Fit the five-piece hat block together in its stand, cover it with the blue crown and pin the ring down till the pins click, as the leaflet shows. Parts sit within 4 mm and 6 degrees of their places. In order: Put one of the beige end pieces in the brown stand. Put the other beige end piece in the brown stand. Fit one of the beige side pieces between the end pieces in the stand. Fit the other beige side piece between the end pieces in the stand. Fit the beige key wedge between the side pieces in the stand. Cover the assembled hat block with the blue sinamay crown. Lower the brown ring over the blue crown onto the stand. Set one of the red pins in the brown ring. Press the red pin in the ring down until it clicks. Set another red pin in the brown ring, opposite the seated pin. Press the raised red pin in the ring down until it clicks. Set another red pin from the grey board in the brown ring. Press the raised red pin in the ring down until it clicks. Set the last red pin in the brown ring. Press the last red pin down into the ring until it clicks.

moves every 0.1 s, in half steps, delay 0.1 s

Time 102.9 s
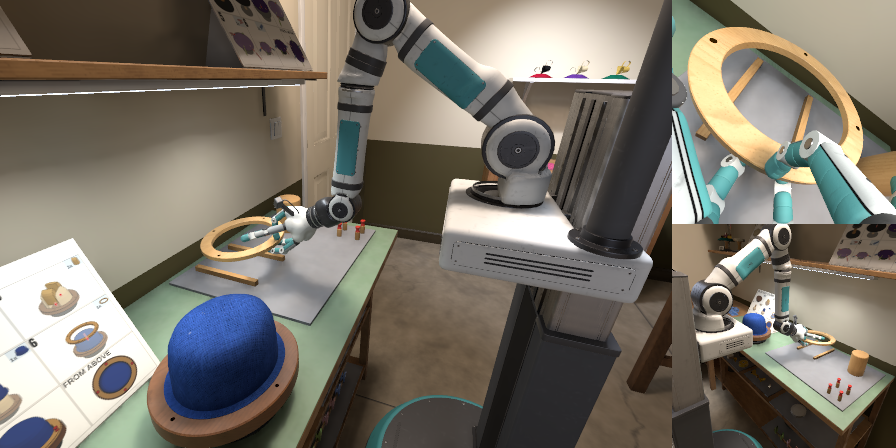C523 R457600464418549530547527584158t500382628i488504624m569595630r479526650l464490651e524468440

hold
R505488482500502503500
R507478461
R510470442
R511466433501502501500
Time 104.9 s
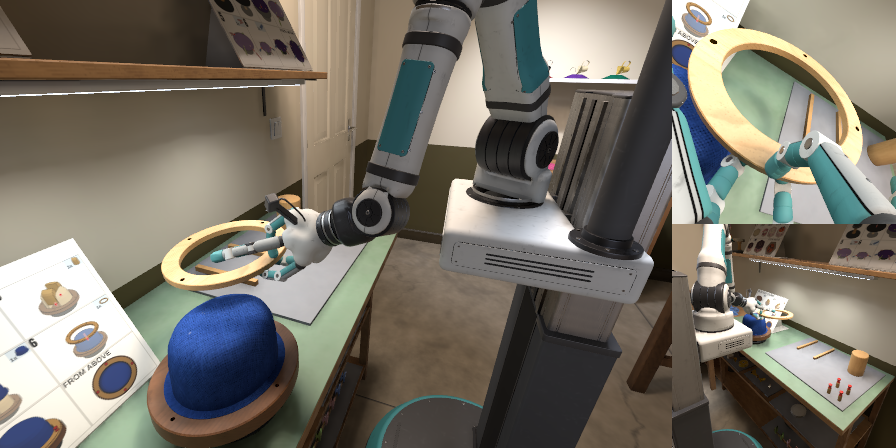C523 R470571388421548538554527580158t500382628i488504624m569595630r479526650l464490651e552448391

R521490407
R518498407499504501500
R518504410500504503500
R516510417
R513514426500502500500
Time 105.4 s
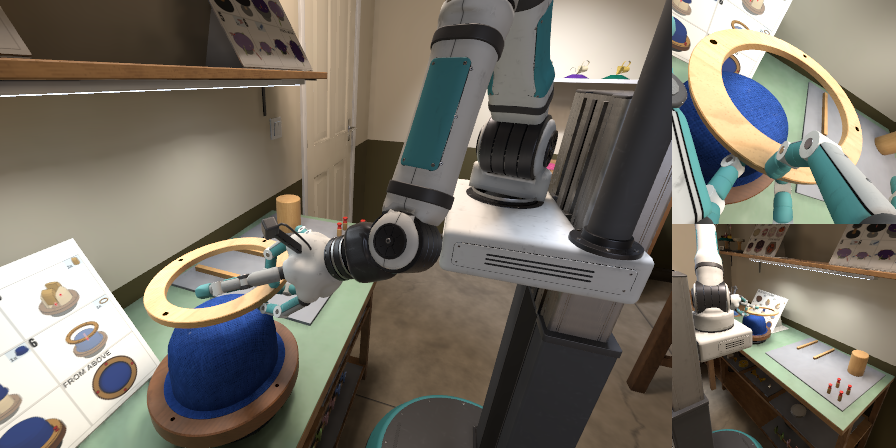C523 R475571363422547541557527578158t500382628i488504624m569595630r479526650l464490651e556451378

R510516442500502500500
R506514459
R504506480
R503500494
hold
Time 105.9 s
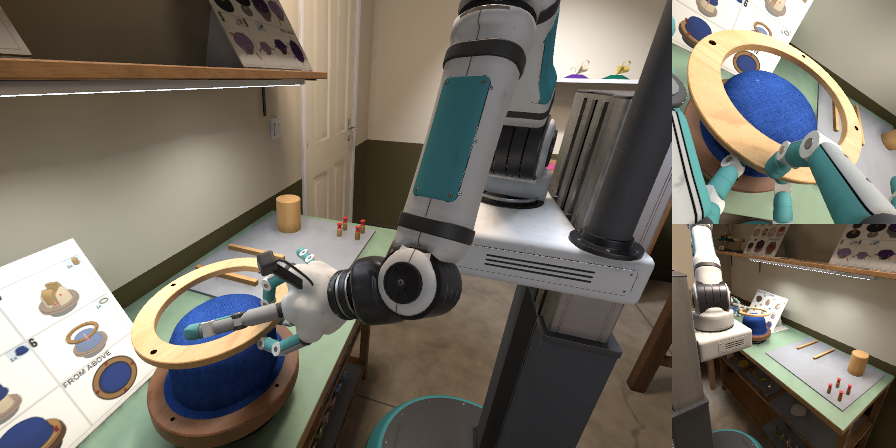C523 R477574351423548542558527577158t500382628i488504624m569595630r479526650l464490651e556457369

hold
R501518504499500501500
R501538504
R503548503
R504550502
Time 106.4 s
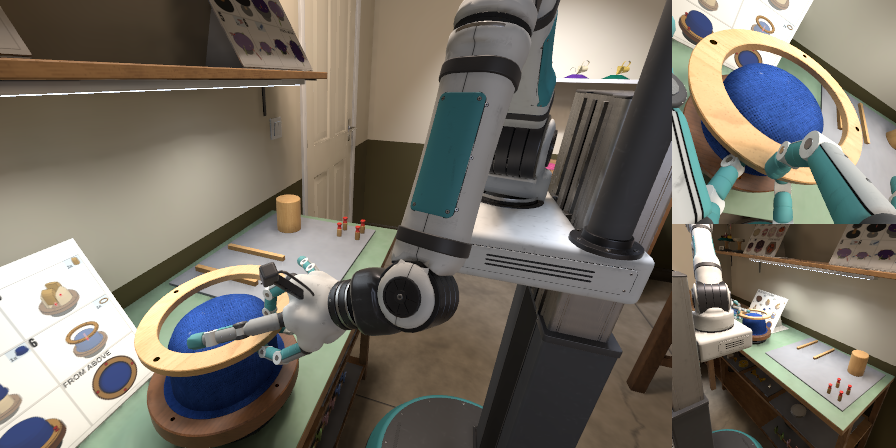C523 R477580351422548541558528577158t500382628i488504624m569595630r479526650l464490651e555460367

R504550502
R503548503
R501546501499500499500
R501542501497500497500
R500534503497500497500
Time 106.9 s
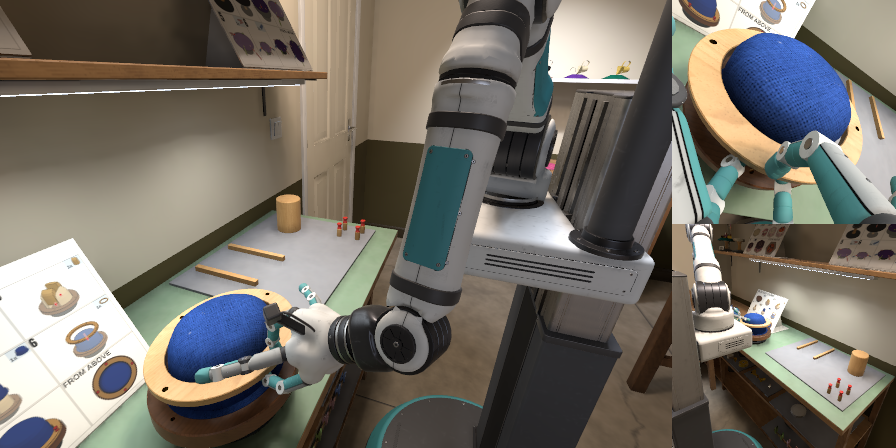C523 R478592351423548541558527577158t500382628i488504624m569595630r479526650l464490651e550469360

R500528503497500494500
R500526503497500494500
R500522503497500494500
R500512503
hold
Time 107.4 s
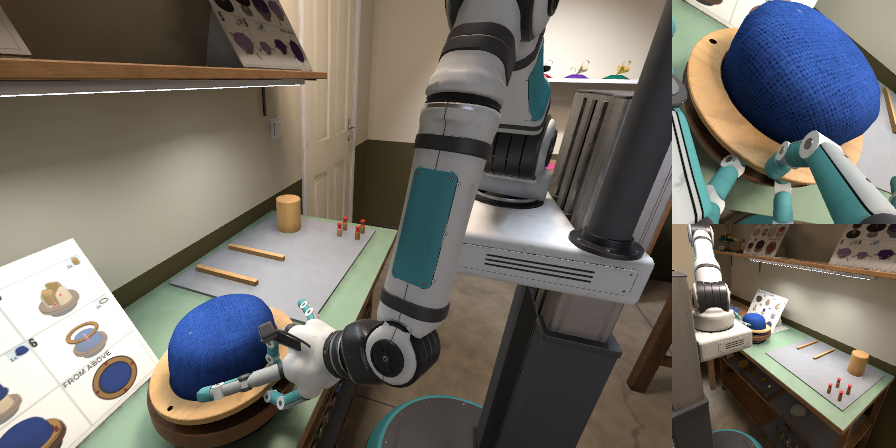C523 R477602352426554540560526576158t500382628i488504624m569595630r479526650l464490651e547473358

R501498501
hold
Ri499501497r495507500l495498500
Ri498501496r494508500l491497500
Ri497501495l490497500
Ri499500498r495508500l494498500
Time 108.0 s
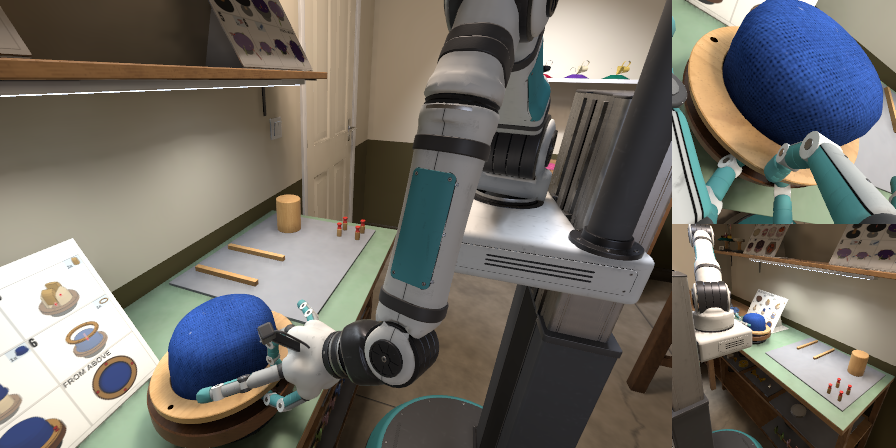C523 R477602352426554540560526576158t500382628i486505621m569595630r474532650l459488652e546473358

Ri500500501r496508499l501500500
Rr498505500l504501500
Rr502500500l507502500
Ri501500501r503495500l510503500
Rr503494500l510503500
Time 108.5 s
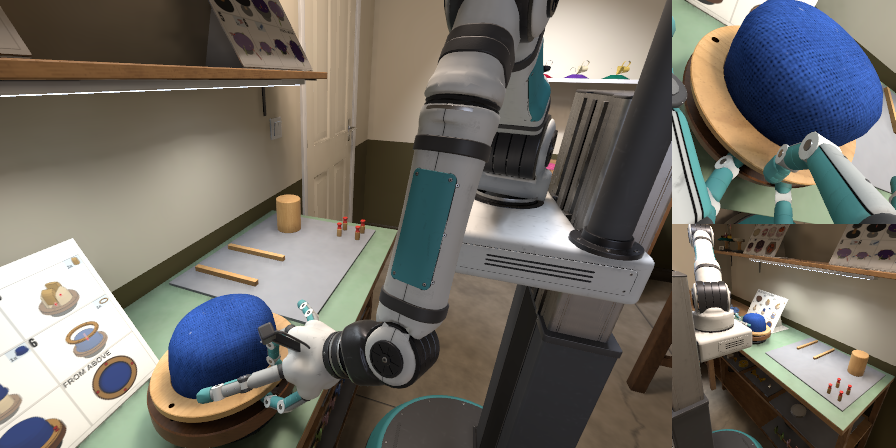C523 R477602352426553540560526576158t500382628i486505621m569595630r470539650l458488652e546474358

Rl509503499
Rl506502499
Rl500500499
Rl494498499
R503498500l493497499
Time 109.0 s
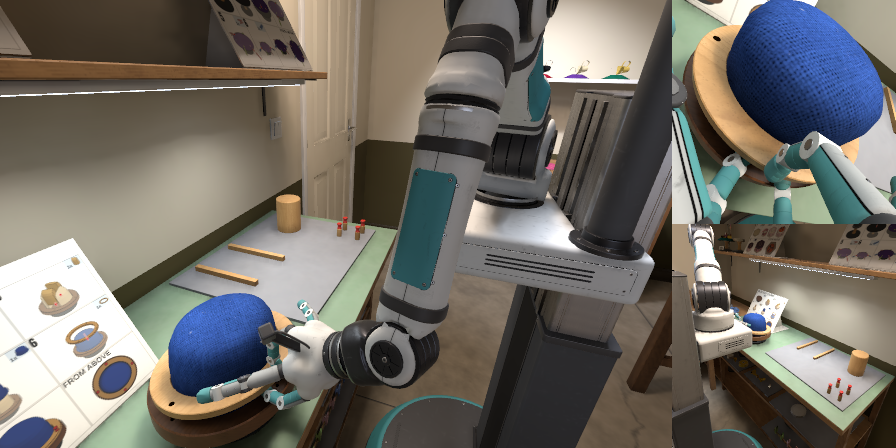C523 R477602352426553540560526576158t500382628i487505622m569595630r473533650l465491651e546474358

R513498496l492496499
R523498492l492495500
R529498490r501500500l494496501
R530496489r502499501l500500501
R529490490l504502501
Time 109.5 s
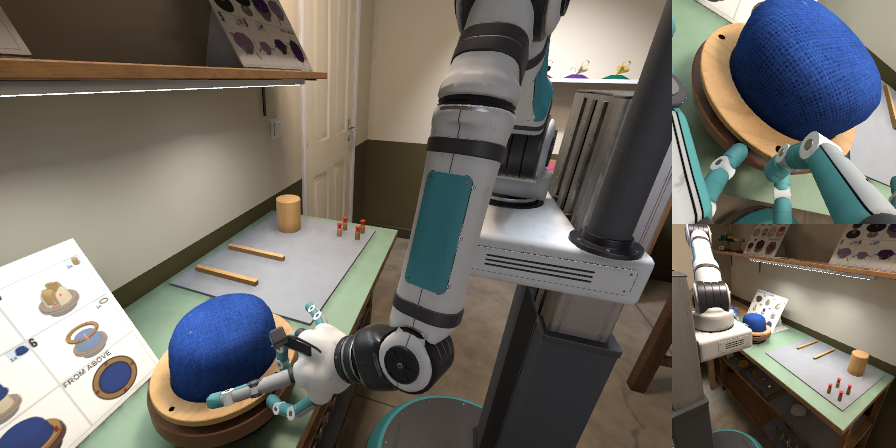C523 R482602349426553540560526576158t500382628i487505622m569595630r473534650l454485651e549473356

R529482490499500499500r501501499l504502498
R526472490r499504498l499500498
R524468491r497505498l496498498
R514478495r498503498l498499498
R506490500r500501498l500499498
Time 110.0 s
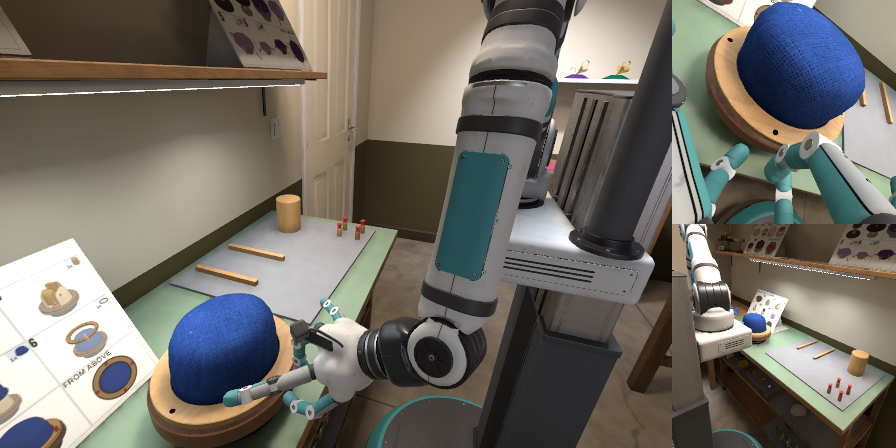C523 R488596346426554540560526576158t500382628i487505622m569595630r473536649l455486650e555469357

Rl502500498
Rl502500498
Rl501500499
hold
Rt500514511i508497509m497496504r505493501l506502502
Rt500523516i510496511m492488510
Rt500523515i511496511m492488510r505493500l514505496
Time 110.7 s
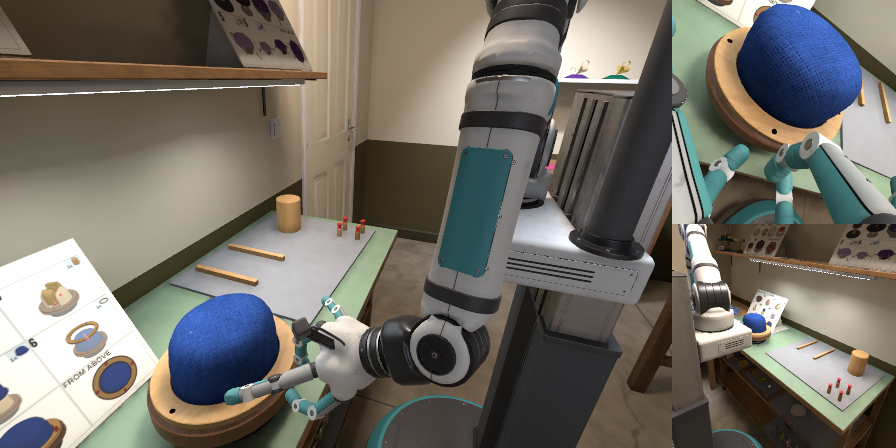C523 R488595346426554540560526576158t500384630i488504623m569595630r474536647l458486647e555468357

Rt500526512i512496510m491488509r506491499l515505496
Rt500529509i511496508m491488508r505493499l514505495
Rt500530507i511496507m491487507l514504494
Rt500530504i511497506m491487507l513504494
Rt500530501i510497505m490487506l513504493
